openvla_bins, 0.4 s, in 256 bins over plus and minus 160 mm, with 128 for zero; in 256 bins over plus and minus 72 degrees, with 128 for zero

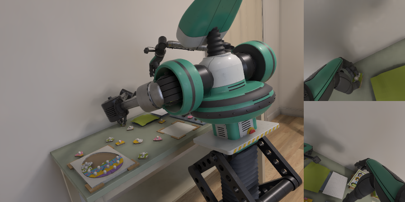R 28 -161 1344, 17 94 28, -50 -16 85, 96, tips 15 -12 123, 21 106 124, 4 106 125, -13 107 122, -28 104 102. L -186 136 1359, 17 94 28, 76 6 -64, 17, tips 15 -31 125, 24 -63 126, 6 -63 125, -10 -40 66, -21 -39 59. Base. Camera 1354, -17 -94 -28

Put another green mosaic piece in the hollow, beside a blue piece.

128 128 128 128 128 128 255 128 128 128 128 128 128 128 128 128 128 128 128 128 128 128 128 128 128 128 128 128 12 128 123 128 128 134 128 128 133 128 128 128 128 128 128 128 128 128 128
